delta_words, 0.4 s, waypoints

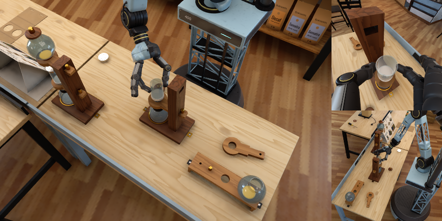R -56 862 644, 29 62 -73, -92 -3 -39, 48, tips 0 -37 176, 30 95 177, 0 34 178, -30 94 176. Camera 1116, -2 86 52, 100 2 0

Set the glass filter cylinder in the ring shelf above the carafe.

R right 1 down 10 tipaway 0 close 15t500514497i500500500m500479494r500500500
